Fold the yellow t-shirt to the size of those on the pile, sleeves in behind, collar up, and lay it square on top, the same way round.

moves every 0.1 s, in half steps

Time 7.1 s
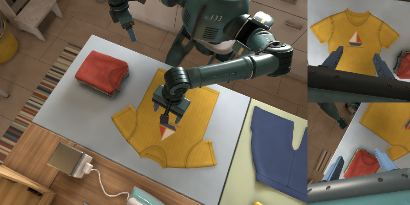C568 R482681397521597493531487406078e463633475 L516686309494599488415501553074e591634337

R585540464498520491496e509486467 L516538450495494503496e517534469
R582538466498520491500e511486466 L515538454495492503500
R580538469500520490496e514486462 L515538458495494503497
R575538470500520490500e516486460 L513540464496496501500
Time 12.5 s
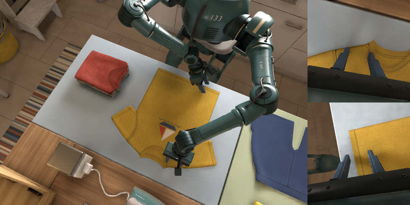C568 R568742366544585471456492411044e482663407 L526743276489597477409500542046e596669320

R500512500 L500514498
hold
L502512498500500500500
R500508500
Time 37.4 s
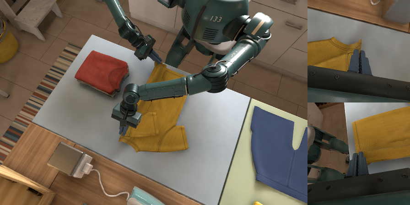C568 R512730395569565468458500409002e446687481 L471731305477585452409500542004e557669341

R477520512500500500500 L480520510
R480518510 L482518509
R482516509 L484516509
R487514505 L487512505
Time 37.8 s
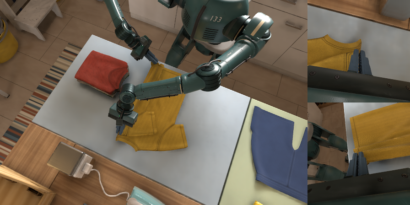C568 R507733397569565468458500409002e447689485 L467734307477585452409500542004e552673344

R493508503500500498500 L493508505
R498502502 L498502502
R500500500500500500500
hold
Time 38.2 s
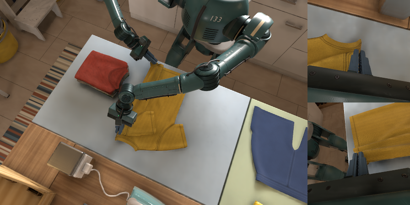C568 R507734397569564468458500409002e447689486 L466735307477585452409499542004e551674345

hold
R500500500500500500511 L500500500500500500511
R500498502
L498500500
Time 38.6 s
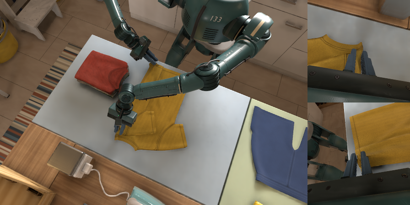C568 R507734398569564468458500409013e447689486 L466735307477585452409499542015e551674345

hold
R500500500500500500513 L500500500500500498515
R502500500
R502500502 L500500500500500500500
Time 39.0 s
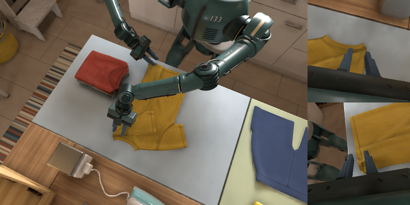C568 R507734398569564468458500409026e447689486 L466735307478585452409500542030e551674346

hold
R500500500500500500512 L502500500500500500514
R502498502 L502498500
R502494502500500500505 L500494500
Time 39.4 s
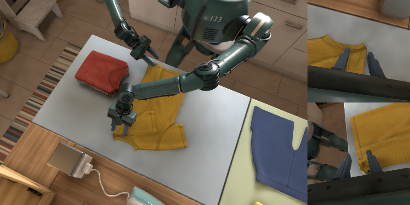C568 R507734398569564468458500409040e447689487 L467735307478585452409500542044e551674345

R502482502506504501500 L504480501
R504470501512508502500 L508464502502500498500
R506460499513510505500 L512452500504500499500
R507456497513510505504 L514448501505500497500
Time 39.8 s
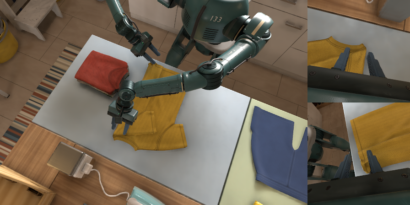C568 R508727398566568469452506412044e447686486 L468727307478586454409500542044e553670344

R507458497516512503500 L516450503505500497500
R507464495516512503500 L518456504505500497500
R509472494517516506500 L524466501506500499500
R514480493519520508500e497464473 L527474499506500499500
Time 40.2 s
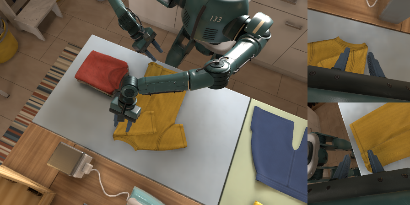C568 R510720397560574471443515419044e446681482 L473718308479588457409499542044e557664342

R516484491519524508500 L536478495506500499500
R520484490521524508500 L540480494507500497500
R523486488521524508500 L546482493507500497500
R525488487520524510500 L549482491506500499500
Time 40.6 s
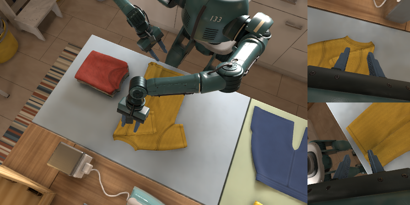C568 R514717395551582473429522433044e446674474 L481714307481590461409499542044e565659337

R527488485520526510500 L553484488506500499500e552474476
R530490484521526508500 L558484487507500497500
R532492484521524508500 L560488488507500497500
R532492482521524508500 L558490487507500497500
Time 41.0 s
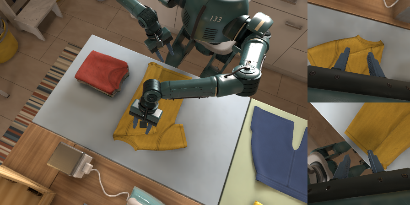C568 R521715391540589477417526451044e448665461 L493711304481592465409498542044e576655331

R532492482519524508500 L558490487506500499500
R530494484519524508500 L558492487506500499500
R530496484521526508500 L555494489507500497500
R530498484520526510500 L551498488507502497500
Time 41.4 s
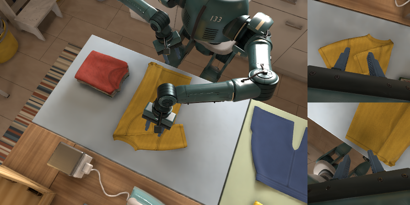C568 R527713387531594484408526471044e454656448 L505710302482594470410496543044e588653327

R527502485516524511500 L551502490
R529506486510524510500 L551506490504500499500
R531512486508526512500 L551512490
R532516484508526512500 L553518488504500499500
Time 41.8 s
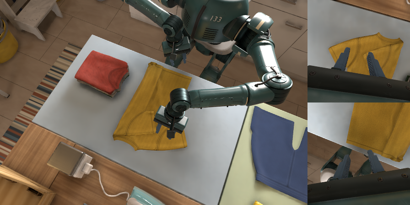C568 R533715384521597488402520491044e462649437 L516712300482594472410496543044e598654324

R534518484510526512500 L556524487
R536522485510526512500e557470450 L556526487504500499500
R533524486510526512500 L553530490504500499500
R533526486508524512500 L551530490504500501500e548514495
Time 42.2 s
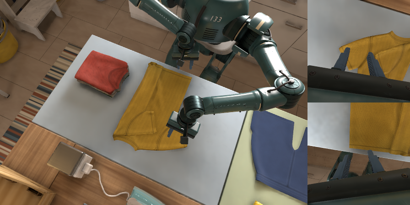C568 R541720381510599492401511511044e474643426 L528717297483595475410495543044e609657322

R531526488508524512500 L549530489504500501500e545510499
R531524488508526512500 L547528489504500499500
R527522489510526512500 L540528492504500499500
R524520491510526512500 L536524493
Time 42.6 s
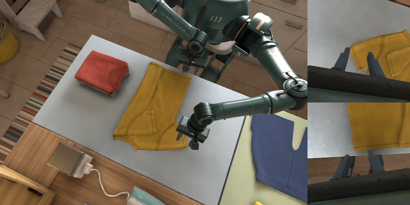C568 R547725378500600498405501530044e486641416 L537723295483596478410494543044e618660322

R520516494510524512500 L530520494504500499500
R515512495508524512500 L523514497
R509508498505514507500 L513508498
hold
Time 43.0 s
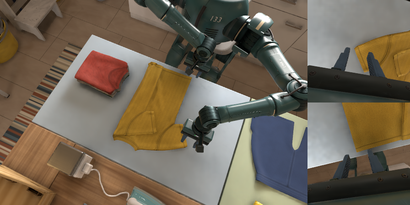C568 R550727377494600503410493542044e495641412 L541726294483596479410493543044e622662322

R500500500500500500500 L500500500
hold
hold
hold
R489498496497486495505 L496498511504500503500
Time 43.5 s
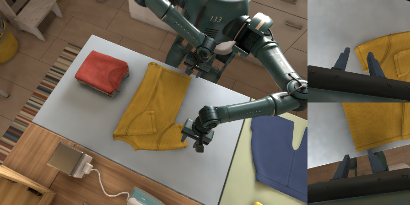C568 R549727377494600503409493541045e495641411 L541726294483596479410493543044e622662322

R477496491494470491510 L491498525507502506500
R468494487492462488500 L485496534507502506500
R464492487490462488506 L482496539507502506500
R460492484490464490500 L481494545509502506500
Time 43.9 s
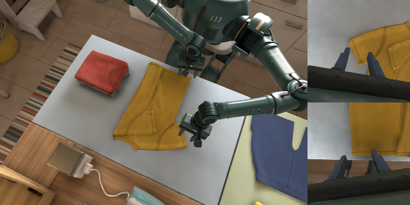C568 R542726375502600496401503516060e485644415 L538725302478596485411487543044e623663322

R456492483490464490505 L482494549509500504500
R455492483492462490500 L481494551507500504500
R453492482492462488505 L479496553507502506500
R453494480492464488500 L479496553507502506500e492492500
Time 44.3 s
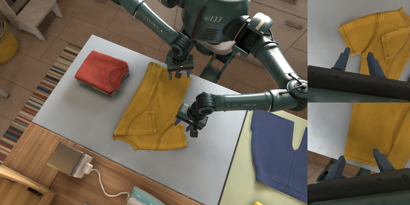C568 R533724371512599491401511488070e473649422 L534724313475596491412481543044e622662322

R453494478492464490505 L481496551509502506500e489488502
R455496479492462490500 L483496545509502506500e492494500
R457498479490462490504 L485500542507500504500
R457500479487466491500 L484502540507500504500
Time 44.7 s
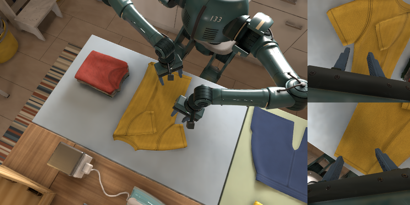C568 R523724367522597489409516461079e464657428 L530724322472596496413476542044e620661322

R458502477485468493504 L484504540505502503500
R458506475485468495500 L486508540505502503500
R457510473483468494505 L485512542505500503500
R455514472483468494500 L486514540505500503500
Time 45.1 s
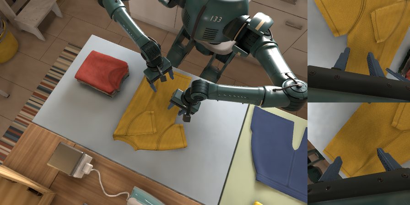C568 R514725362529594484422514440088e458665432 L527725331470595500413472542044e617661322

R455518472483468494504 L486516538505502503500
R457520473483470494500 L487518536505502503500
R460520474483470494504 L487520534505500503500
R466520479483468494500 L490520529504500503500
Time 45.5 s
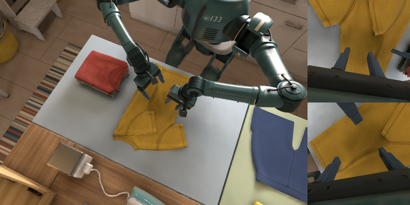C568 R505729356537591480438508422096e455673435 L524729338468595504414469541044e614662321

R473520482483468494504 L491520523503500505500
R480518486483468494500e494526507 L494520517505502503500
R487520491485470495500 L498520512505502503500e496506499
R495520495491482496500 L499520504
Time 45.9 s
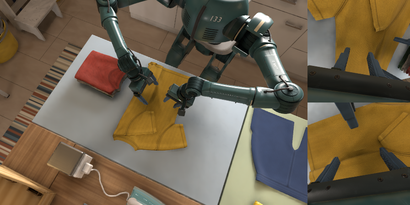C568 R501734354545587479457501410100e453680436 L523734342466594507416466541044e612664320

R498522500 L500520502
R500522500 L500522500
R500524500 L500524500
R500524500 L500524500
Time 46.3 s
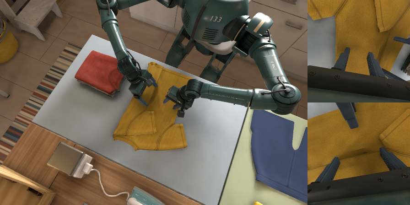C568 R501738354545587479458500409100e453683436 L523738342465594507416466541044e612666320

R500522500 L500522500
R500518500 L500518500
R500514500 L500512500
R500508500 L500506500
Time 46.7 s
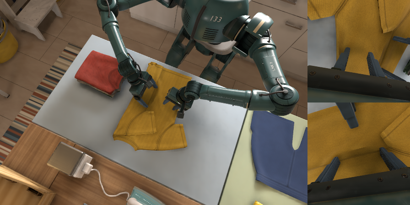C568 R501742354545587479457500410100e453685436 L523741342465594506416466541043e611667320

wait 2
R498502500
hold
R493502503498498500500
R489500504
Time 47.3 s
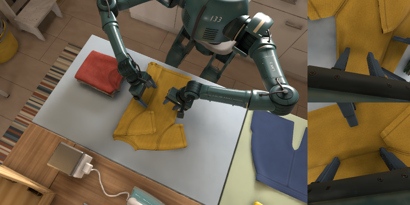C568 R500742354545586479458500409100e453686436 L523741342465594506416466541043e611667320

R486500507
R484500507500498502500
R480502508
R478500508500498500500
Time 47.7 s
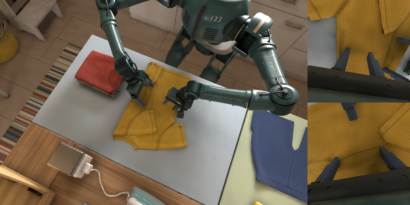C568 R496742356545587479459499409100e452686439 L523741342465594506416466541043e611667320

R478500510498498500500
R480502508
R480502508500498502500
R482500507500496500500
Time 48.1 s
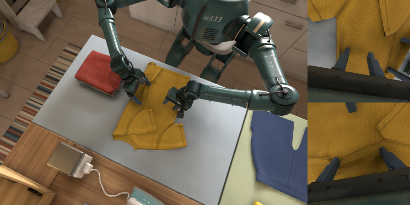C568 R492742358545587479461498408100e451686442 L523741342465594506416466541043e611667320

R485500505
R489502504
R496500501500500502500
R498500500
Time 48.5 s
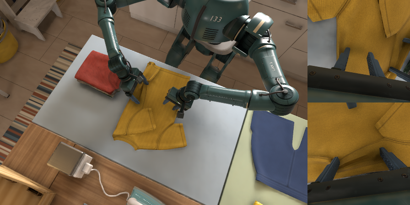C568 R491742359545587479461498408100e450686443 L523741342465594506416466541043e611667320

hold
hold
hold
R502488502502502500497 L499494496500498500500
R501476504504504501500 L498480491496498497503
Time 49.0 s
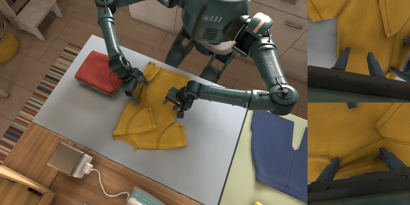C568 R491742359545587479461498408097e450686443 L523741342466594506415466541044e611667320

R503466505504506501500 L494466489
R505462507504506501500 L494458489495500497500
R507462507504508501500 L493462486495500497500
R506468509506508501494 L491468484495500497500
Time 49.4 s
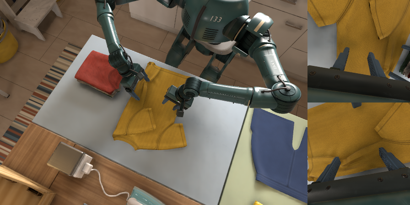C568 R492734360543588479456500410097e450681444 L522733339468595503414470542046e610663320

R509474514509514504500 L488478479495498497500e487480505
R514480519511520504496 L482484476493498496500
R520482524511524504500 L477488471491498496500
R522482531513524505496e500466510 L470488465490500498500
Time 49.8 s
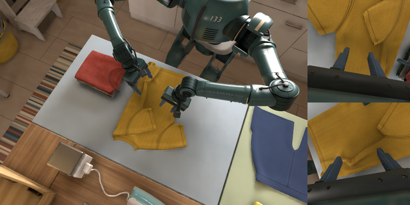C568 R495729364538590481445506417087e450676445 L518729334470595497413474542046e606660321

R527484536513524505500e499466514 L465490462490500498500
R531484541513524505495e499470514 L463490460491498496503
R532486543514524503500e502470511 L459492459491498496500
R534488544514524503496 L458492457490498498500
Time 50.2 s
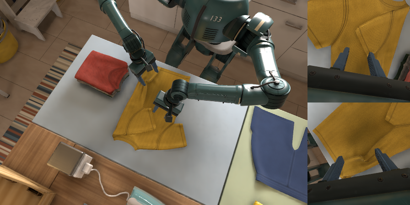C568 R501725372532593483431511429078e450669448 L510727326473596491412479543046e598659323

R537490540513524505500 L457496459490498498500
R537492538513524505496 L459496461489498496500
R536494534513524505500 L460498465489498496500
R533496529513524505496 L462498468490498498500
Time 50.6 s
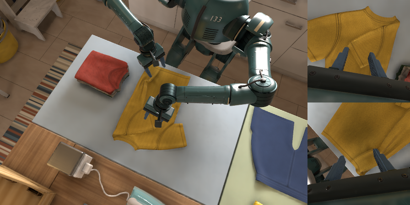C568 R509724380526596487419515444070e451664448 L502726317475596483411485543049e588660325

R536498524511524504500 L463502472492500498500
R542500517509526506496 L462506474492500498500
R547500509509528506500 L460512478492498498500
R554500507511530506496 L458516477492498498500
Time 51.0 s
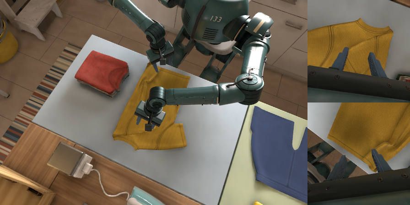C568 R517723384520597489409515461062e455658443 L494727312477595478411488543049e580662327

R559500502511530506500 L457520479490500498500
R562500498509530508496 L459522482490500498500
R560500496509528508500e554464444 L462524484492498498500
R556500493509528506496 L468524487492498498500
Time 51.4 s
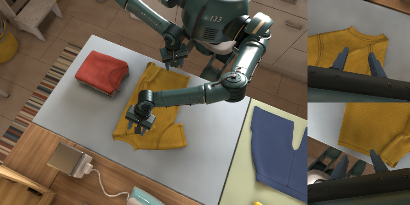C568 R530723383513599493402511483054e465651431 L485732308479594472410493543049e569666331

R551500492509530506500 L477522491492498498500
R544500493509530506500 L483522494492500498500
R536504491507528507500 L492522498
R530506492505528507497 L498520500498500500500
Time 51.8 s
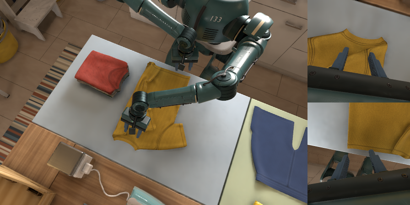C568 R539724382507600497400507505050e476646421 L481737306481593468410496543049e564670334

R528510491504528509500 L500520500
R526514491504528509500 L500522500
R524516491504528509500 L500522500
R520516492503528507497 L500518500
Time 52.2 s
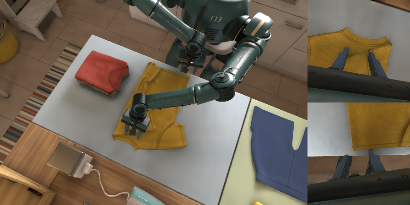C568 R545726380500600500403500526047e485644415 L481741306481593467410496543049e564672334

R515512495503528507500 L500514500
R513508496503526507500 L500512500
R507506497503516507500
R502504498502506502500
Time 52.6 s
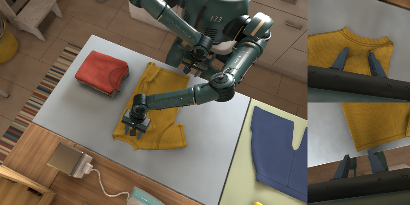C568 R548728379495600502409495542044e492643412 L481742306481592467410496543049e563673334

hold
hold
L498508502500500498508
L493508503500500498515
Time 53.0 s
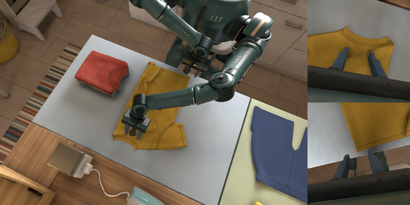C568 R548728379495600502410495543044e492643412 L481742306481592467410497543053e563673334

L493506505
L495506503500500498509
L493506505
L493506505500500500507
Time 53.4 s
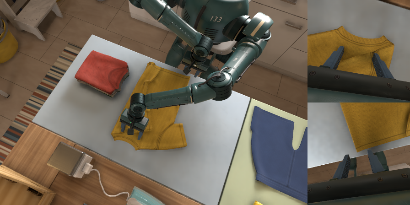C568 R548728379495600502410495542044e492643412 L480742307482593467410498543071e561674336

L491506504
L493506503
L495506503502500500500
hold
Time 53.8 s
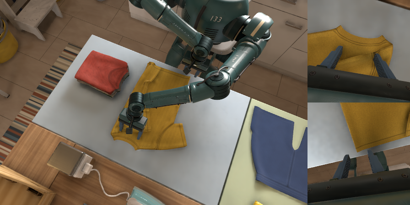C568 R548728379495600502410495542044e492643412 L478742308482592467410498543078e560674337

hold
hold
L500496502502500500497
L502484500
R500502500 L504472499502500500500
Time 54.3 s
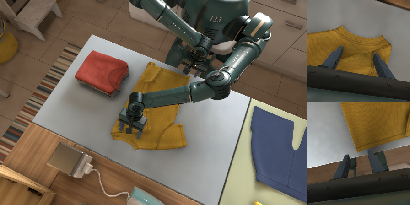C568 R548728379495600502410495542044e492643412 L478740308482593467410497543075e560673336

R500504500 L508464500502500500500e511474496
R500506502 L511464498502500500500e511472496
L511468496502500500497
R500504500 L519474498502500498500
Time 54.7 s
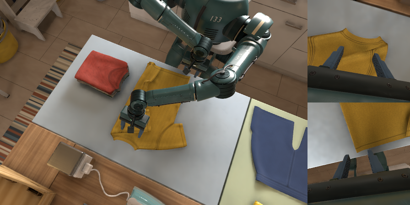C568 R548729379495600502410495542044e492643412 L481733307482593469410496543072e563668335

R500504500 L529478496504500499496
R500506500 L545480491
R500506502 L556480485502500498496
R500506502 L567482483502500498500
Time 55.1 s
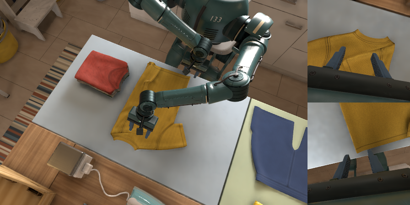C568 R548731379495600502410495542044e492644411 L491729305482594471410496543064e572664331

R500504502500500498500 L573484484502500498496
R500504500 L575486482502500498500
R500506500 L575488482503500496496
R500506500 L571492484505500497500
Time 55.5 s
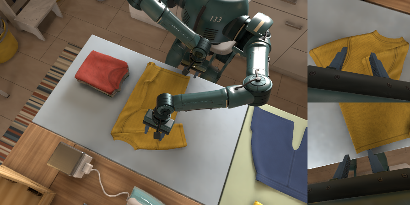C568 R548732379496600502409495542044e491645411 L508726301483595473410496543056e590660324

R500506502 L564496484
R500506502498500500500 L558500487
L553504490502500498495
R500504500 L551510490e544498495
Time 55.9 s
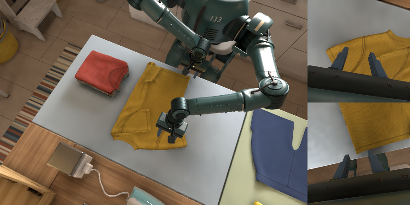C568 R548733379496600502409496542044e491645411 L519726299484595474410496543051e599660322

R500506500 L551514490502500498500e544496497
R500506502 L551516490502500498500e544504495
R500504502 L551518490502500498496
R500504502 L547520491502500498500
